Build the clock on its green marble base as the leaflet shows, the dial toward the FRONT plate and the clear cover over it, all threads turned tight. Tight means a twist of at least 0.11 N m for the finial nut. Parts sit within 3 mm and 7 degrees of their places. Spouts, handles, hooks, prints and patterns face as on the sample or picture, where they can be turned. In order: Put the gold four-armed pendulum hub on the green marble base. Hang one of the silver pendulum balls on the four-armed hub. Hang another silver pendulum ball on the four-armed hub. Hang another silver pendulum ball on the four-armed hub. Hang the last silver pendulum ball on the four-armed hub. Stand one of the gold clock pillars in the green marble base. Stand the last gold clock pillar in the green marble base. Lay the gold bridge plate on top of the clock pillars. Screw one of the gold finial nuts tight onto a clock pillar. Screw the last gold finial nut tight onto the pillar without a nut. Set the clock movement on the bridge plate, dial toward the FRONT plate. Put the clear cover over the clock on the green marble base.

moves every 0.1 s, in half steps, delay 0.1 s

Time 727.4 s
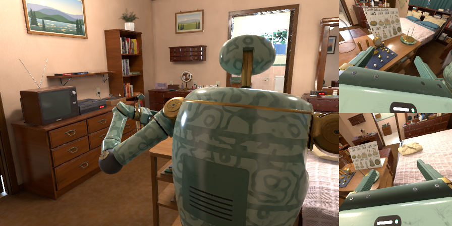C513 R691551437529522593595503470110e650592344 L492570531592526531529511405110e443591450

hold
R499494498 L499494498
R498478497e499482498 L499480498e496482498
R498460497502500499500e500464496 L499462498502500499500e492464498
R498448497e503450494 L498450497e488454500
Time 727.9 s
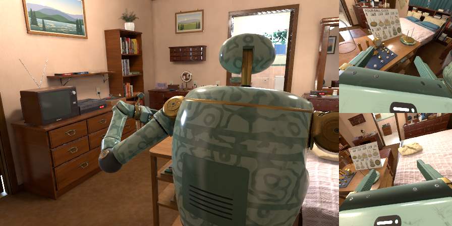C513 R691548436529522593595503470110e650591344 L492567531592526531529511405110e443590450

R499446498e509448495 L498446497e488456503
R501450502e507450496 L500450500e489456504
R500458500e502454496 L501458502e492458502
R500462500e500456496 L500462500e491460501
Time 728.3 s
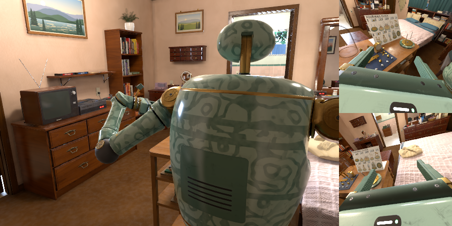C513 R691536436529521593595503470110e651578342 L492556531592525531529511405110e440578451

R500464500e500458496 L500462500e491460501
R501472502498500501500e496464498 L501472502498500501500e495464499
R501488502e495478499 L501486502e498476497
R501498502
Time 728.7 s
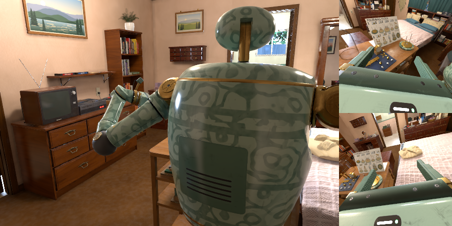C513 R691531436529522593595503470110e651572342 L492550531592525530529511405110e439572451

hold
hold
L500498500
hold
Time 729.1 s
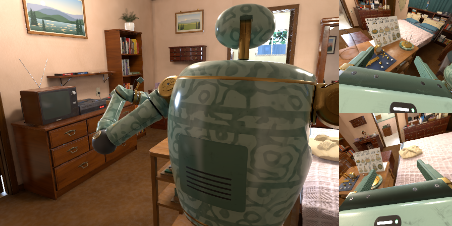C513 R692531437529522593595503470110e650571342 L492551531592526531529511405110e439571451

B500504500
B501510500
B502518500
B503525500
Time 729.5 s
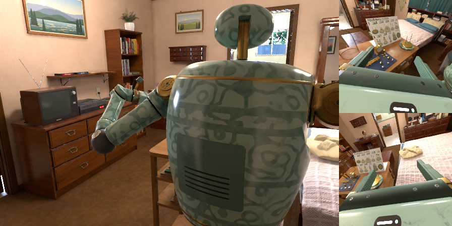C513 R690531438528522593595503470110e649571343 L490550532592526531529511405110e437571452

B504533500
B505539500
B505545500
B506550500
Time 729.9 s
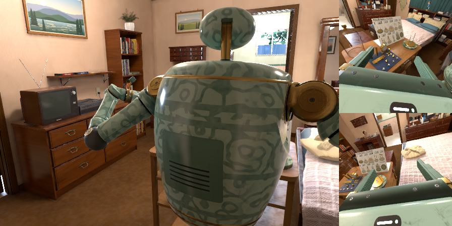C513 R679531448528522593595503470110e639571351 L479550542592526531529511405110e428571460

B507554499
B507557499
B507559500
B507561500
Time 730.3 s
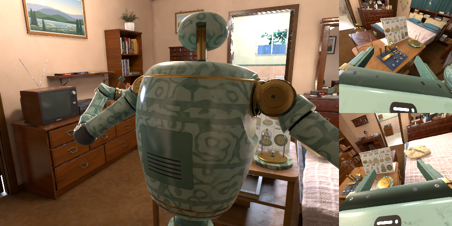C513 R662531463529522593595503470110e623571366 L463550557592526530528511405110e411571475

B507562500
B507561500
B507559500
B507557499
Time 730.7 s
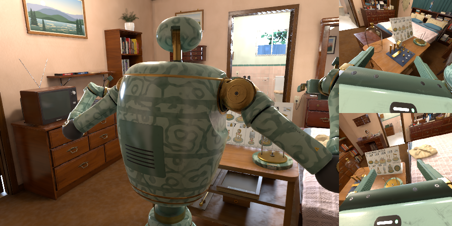C513 R642531480529522593595503470110e604571383 L443551574592526530529511405110e392571492

B506554499
B506549500
B505544500
B505538500
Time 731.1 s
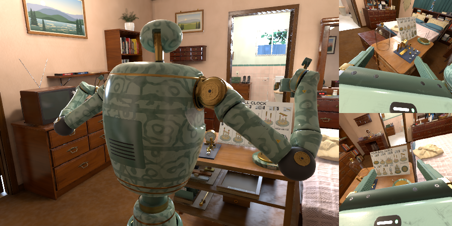C513 R626531494529522593595503470110e587571398 L427551589592526530528511405110e375571507

B504532500
B503525500
B502518500
B501510500
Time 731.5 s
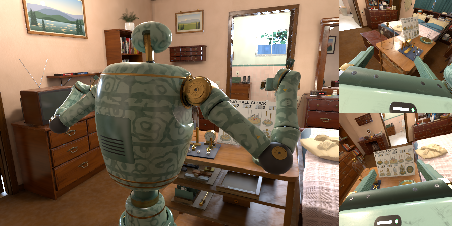C513 R616531503529522593595503470110e575571408 L417551598592526530528511405110e363571518

hold
hold
hold
hold
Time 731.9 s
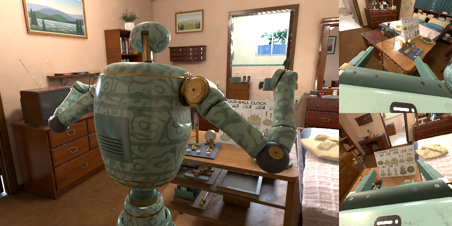C513 R616531503529522593595503470110e574571409 L417550598592526530528511405110e363571518

hold
R498502504500500500460
R498508508500500500460
R500516519497502502460
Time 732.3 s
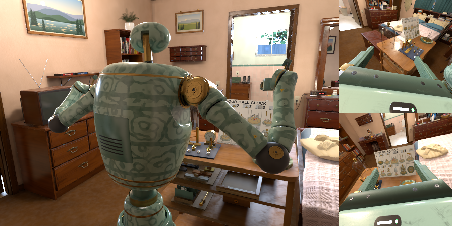C513 R615532504529522593595503470080e574571409 L416550598592526530528511405110e363571518

R504524530494502501464
R517532544489504502500
R526540556486504504500
R521546567482506506500
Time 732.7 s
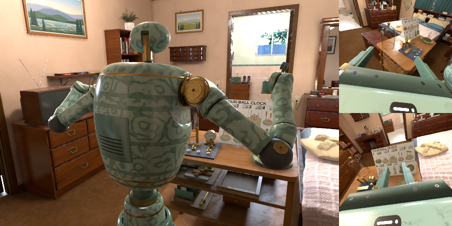C513 R618537511530528591595502468034e577568409 L416550598592526530528511405110e363571518

R510550576482506506500
R496552579482506506500
R487552580482506506500
R480550572482508506500e549452552
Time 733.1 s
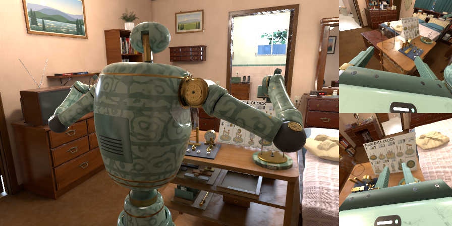C513 R619548527532540586593502464034e588557414 L416550598592526530528511405110e363571518

R474546566485508506500e536500572
R465546567485506506500e528530586
R451552571483504507500e520542600
R441554570483506507500
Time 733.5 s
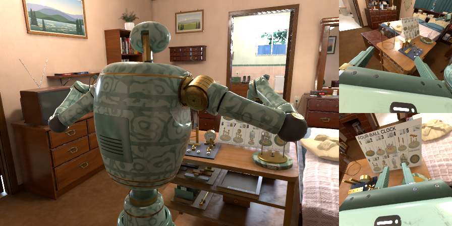C513 R613558542534551579591502459034e596553428 L416550598592526530528511405110e363571518

R440544559485504506500e511520586
R443536545489504504500e523466558
R446534534489504504500e534422545
R448536526490504506500e531406544
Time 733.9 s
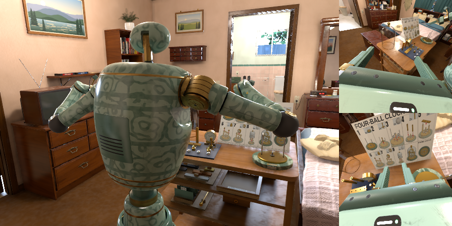C513 R601567554534560572590501456034e600556446 L416550598592526530528511405110e363571518

R446536523488504507500e523408551
R442536520486504508500e513420562
R433542516483504507500e504436574
R424548510482504508500e495452582
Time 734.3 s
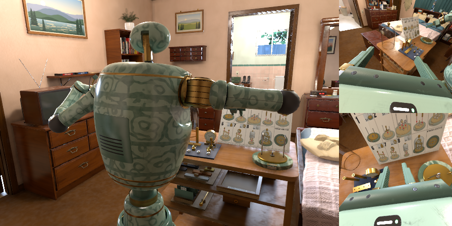C513 R590574559534567566588502453034e605538457 L416550598592526530528511405110e363571518

R419548504482506508500e490474581
R420544498483506510500e484496575
R426544500481506511500e480506572
R433544505481506511500
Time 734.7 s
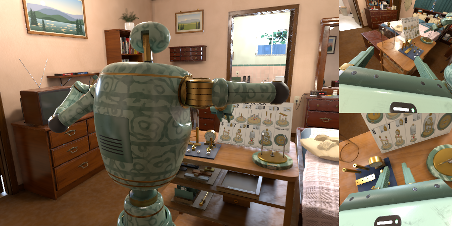C513 R571585561531578554586501449034e602533477 L416550598592526530528511405110e363571518

R442546520483506510500
R448548533483506510500e465502579
R454550541483506510500e463494575
R463548543485506509500e461504567
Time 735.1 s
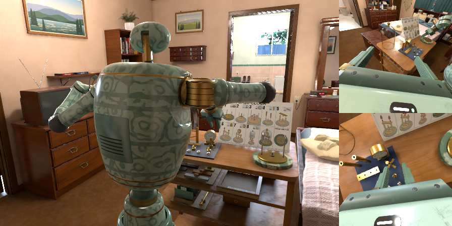C513 R562594566528585544584501445034e597534489 L416550598592526530528511405110e363571518

R473546537488504507500
R482540529493502504500
R492528518497500502500
R497518511499500503500
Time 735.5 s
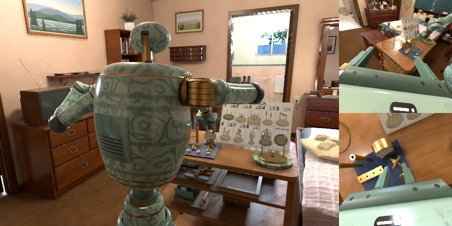C513 R556603573526590536582500443034e590537500 L416550598592526530528511405110e363571518

hold
hold
hold
hold
R503506501
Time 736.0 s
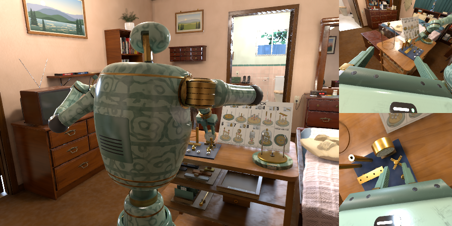C513 R556605574525590536582500443034e589539501 L416550598592526530528511405110e363571518

R504514502
R508528505499500498500
R508538509499498498500
R510542513
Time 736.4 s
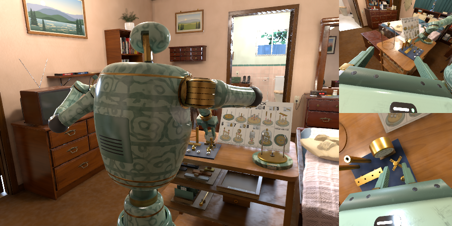C513 R557609575525590536582500443034e589541501 L416550598592526530528511405110e363571518

R511540514e491516505
R509530511e492506507
R504518507e495498508
R502508503e498496504
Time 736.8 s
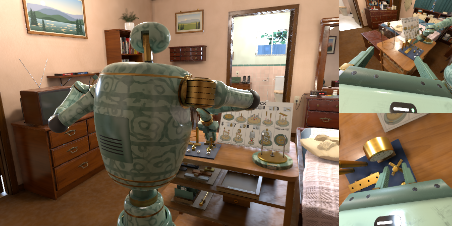C513 R559617578525590536582499443034e587544502 L416550598592526530528511405110e363571518

hold
R502498499
hold
hold
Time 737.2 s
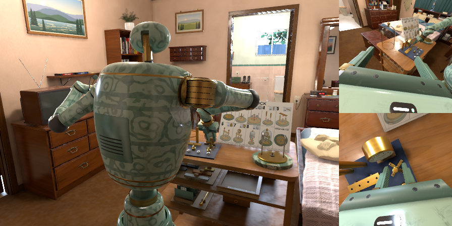C513 R560617578525590536582500443034e587544503 L416550598592526530528511405110e363571518

hold
R500498500500500500466
hold
hold
hold
